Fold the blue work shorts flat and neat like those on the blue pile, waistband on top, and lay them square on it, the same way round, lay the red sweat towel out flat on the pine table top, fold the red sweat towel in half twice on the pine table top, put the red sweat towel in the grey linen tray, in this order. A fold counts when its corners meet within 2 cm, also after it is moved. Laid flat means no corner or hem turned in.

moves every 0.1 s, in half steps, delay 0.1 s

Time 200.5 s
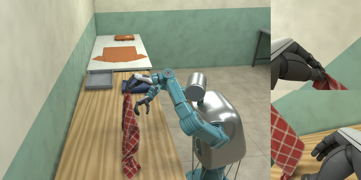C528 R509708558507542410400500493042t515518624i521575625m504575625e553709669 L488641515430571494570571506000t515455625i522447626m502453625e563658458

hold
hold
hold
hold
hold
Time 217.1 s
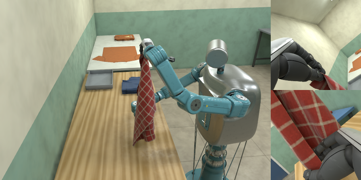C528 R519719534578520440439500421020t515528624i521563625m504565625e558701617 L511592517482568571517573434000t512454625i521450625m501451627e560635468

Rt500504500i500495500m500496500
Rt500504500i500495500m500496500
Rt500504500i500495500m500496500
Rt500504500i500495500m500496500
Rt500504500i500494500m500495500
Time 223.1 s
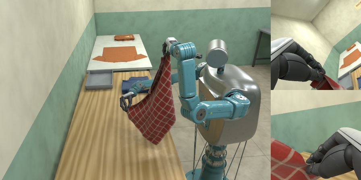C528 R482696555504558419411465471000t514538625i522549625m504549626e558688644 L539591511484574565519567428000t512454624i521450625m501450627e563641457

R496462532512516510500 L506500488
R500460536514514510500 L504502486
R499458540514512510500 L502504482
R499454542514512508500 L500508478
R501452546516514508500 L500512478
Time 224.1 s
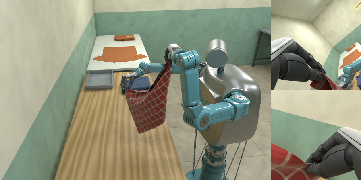C528 R481670579474576441412457483000t514538625i522549625m504549626e564669661 L540597500484573566518568429000t512454624i521450625m501450627e565647452

R505446546514512506500 L500520472502502500500
R507450542514512506500 L500522474
R508450538514512506500 L500522476500502500500
R508452534514510504500 L500520478
R510454528514510504500 L498520480502502500500
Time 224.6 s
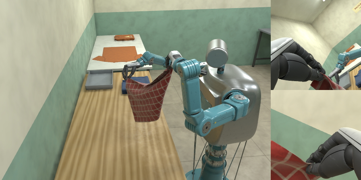C528 R483657591464582455412454486000t514538625i522550625m504549626e566661665 L540602493485573567517569429000t512454624i521450625m501450627e567652448

R512458522514510504500 L498518480502502500500
R514460518512510502500 L498518482
R518462516512510502500 L498518484500502500500
R524464516512508504500 L496520486
R528466516510508504500 L496520486500502500500
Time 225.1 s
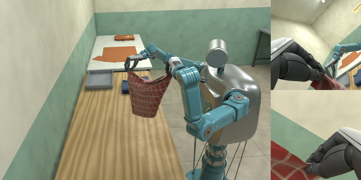C528 R487646597458585468413452489000t514538625i522550625m504549626e567655666 L540608489486572568516570430000t512454624i521450625m501450627e568657446

R532466516510508502500 L496520486
R536468514510508502500 L494518486500502500500
R538468512510508502500 L494518486e508512490
R540470513508508500500e512474508 L494518488502502500500
R542472513508506500500 L492518488
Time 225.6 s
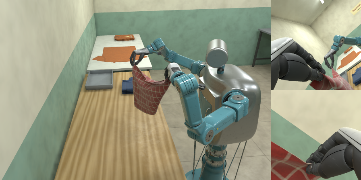C528 R497637601454586479413451491000t514538625i522550625m504549626e569649668 L538613485487571569514570430000t512454624i521450625m501450627e570661444

R542474513508506502500 L492518490500502500500
R542476511508506502500 L494518490
R542476509508504500500 L494516490500502500500
R542478509506504500500 L494516490
R540480509506506500500 L492516492500502500500
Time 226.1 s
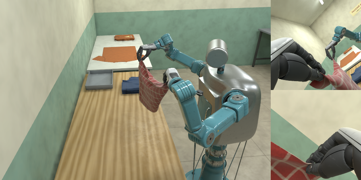C528 R508631604452587487414450492000t514538625i522550625m504549626e572644669 L536617482488571569513570430000t512454624i521450625m501450627e571664444

R540480507506506500500 L492516494e508508490
R538482504506504500500 L494516494500502500500e512506486
R538484504506502500500 L494514492e512506488
R536484504504502500500 L494512494
R532486504504504500500 L494512496
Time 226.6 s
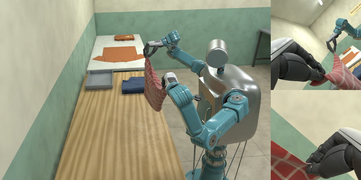C528 R519626606451587493414450493000t514538625i522550625m504549626e574640670 L535621480488571570513570430000t512454624i521450625m501450627e573666441

R528488502504504500500 L494512496500502500500
R526488500504502500500 L496510494
R516492500
R506498500
hold
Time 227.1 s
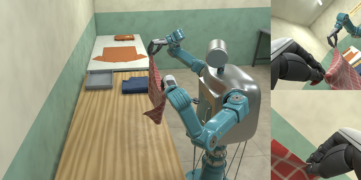C528 R524624607450587496414450493000t514538625i522550625m504549626e574637669 L534623480489571570512571430000t512454624i521450625m501450627e573667442

hold
L500500500
hold
hold
hold
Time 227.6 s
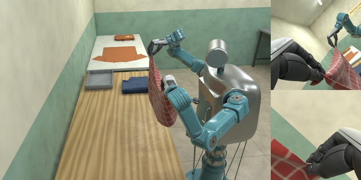C528 R524624607450587496413450493000t514538625i522550625m504549626e574637669 L534623480489571570512570430000t512454624i521450625m501450627e573667442

hold
hold
hold
hold
hold
